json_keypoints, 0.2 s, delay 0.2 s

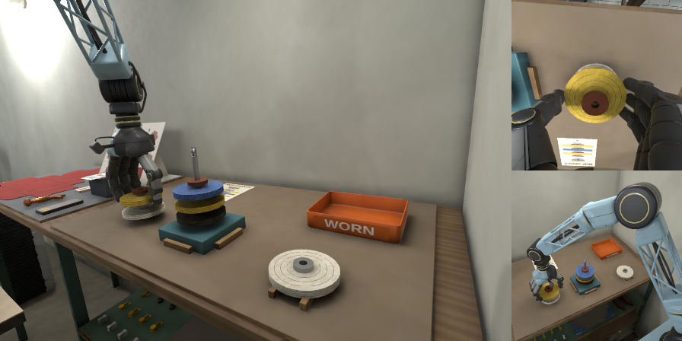R 634 333 83, 0 0 -100, 2 100 0, 105, tips 0 -68 176, 30 54 178, 0 61 178, -30 54 178. Base. Camera 230 -311 278, 81 54 -22, 54 -84 -7
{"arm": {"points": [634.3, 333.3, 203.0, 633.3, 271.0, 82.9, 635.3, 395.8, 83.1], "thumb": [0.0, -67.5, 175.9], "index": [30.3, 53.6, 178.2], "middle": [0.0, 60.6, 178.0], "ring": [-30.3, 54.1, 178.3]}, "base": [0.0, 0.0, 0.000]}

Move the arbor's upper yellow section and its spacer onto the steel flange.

{"arm": {"points": [633.4, 332.8, 195.0, 632.6, 277.8, 74.9, 634.4, 388.2, 75.1], "thumb": [0.0, -64.5, 175.9], "index": [30.3, 52.6, 178.2], "middle": [0.0, 57.6, 178.0], "ring": [-30.3, 53.1, 178.3]}, "base": [-0.1, 0.0, 0.000]}
